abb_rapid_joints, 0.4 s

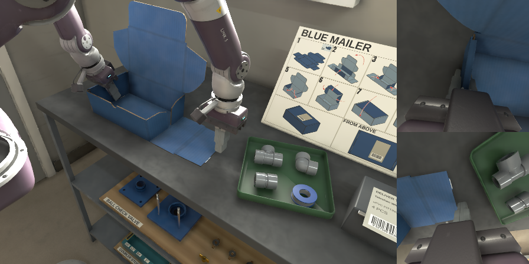R joints 14 51 19 78 -1 32 -14, 502 -303 43, 0 0 -100, 1 -100 0, 0. L joints -9 47 23 96 24 -10 -13, 514 128 26, 39 1 -92, 3 -100 0, 13. Torso joints 795. Base. Camera 27 -558 505, 65 45 -62, 59 -80 4
T_ROB_R: MoveAbsJ [14.1,51.3,19.1,77.6,-0.8,32.2,-14.1], vmax, fine, tool0;
T_ROB_R: g_MoveTo 0.0;
T_ROB_L: MoveAbsJ [-9.4,47.1,23.4,96.5,23.6,-10.4,-13.1], vmax, fine, tool0;
T_ROB_L: g_MoveTo 12.9;
Set_torso [794.5];
Set_base [0.0,0.0,0.0];

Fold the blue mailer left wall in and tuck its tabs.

T_ROB_R: MoveAbsJ [14.1,50.9,19.1,78.0,-0.8,32.1,-14.2], vmax, fine, tool0;
T_ROB_R: g_MoveTo 0.4;
T_ROB_L: MoveAbsJ [-9.5,46.9,23.4,96.6,23.6,-10.7,-13.0], vmax, fine, tool0;
T_ROB_L: g_MoveTo 0.0;
Set_base [0.1,0.1,0.0];
